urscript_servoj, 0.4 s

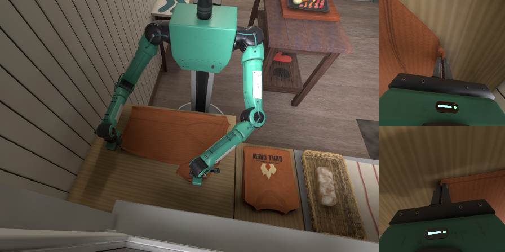R joints 22 35 -12 85 38 -101 97, 585 -439 819, 1 0 -100, -100 -1 -1, 4. L joints 60 11 -70 58 57 -84 -47, 707 69 826, 2 0 -100, 100 0 2, 4. Torso joints 710. Base. Camera 980 77 1871, -50 -9 -86, -16 99 -1
servoj([0.3917, 0.6092, -0.2160, 1.4913, 0.6588, -1.7577, 1.6984]) # right
rq_move(246) # right
servoj([1.0498, 0.1907, -1.2197, 1.0062, 1.0007, -1.4705, -0.8198]) # left
rq_move(245) # left
set_torso([0.710])
set_base([0.000, 0.000, 0.0000])

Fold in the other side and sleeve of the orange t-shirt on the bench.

servoj([0.3684, 0.6209, -0.1949, 1.5424, 0.6619, -1.7512, 1.7096]) # right
rq_move(242) # right
servoj([1.0586, 0.2329, -1.2091, 1.1209, 0.9892, -1.5044, -0.7645]) # left
rq_move(240) # left
set_base([0.000, 0.000, 0.0001])
